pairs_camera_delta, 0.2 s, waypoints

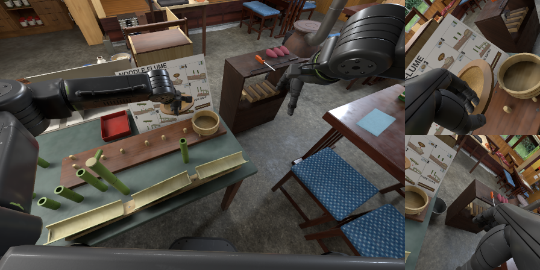R 219 -98 423, 0 61 80, 3 -80 61, 81, tips 13 -10 103, 18 89 104, 3 90 105, -11 90 102, -24 88 86. L -97 -96 623, 0 62 78, -7 78 -62, 11, tips 13 -24 104, 18 -50 105, 4 -47 105, -11 -44 102, -24 -75 92. Base. Camera 628, 0 -60 -80

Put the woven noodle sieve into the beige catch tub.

R: position x=+0 y=+0 z=+0 rotation rx=+0.0 ry=-0.1 rz=+0.0 | L: position x=+69 y=-3 z=+28 rotation rx=+0.2 ry=+5.3 rz=+7.0 grip=-11 thumb thumb_x=-1 thumb_y=-21 thumb_z=-7 index index_x=-1 index_y=+13 index_z=-5 middle middle_x=+0 middle_y=+5 middle_z=-3 ring ring_x=+1 ring_y=+3 ring_z=-1 little little_x=+1 little_y=+0 little_z=+0 | base forward=+0 left=+0 turn_left=+0.0
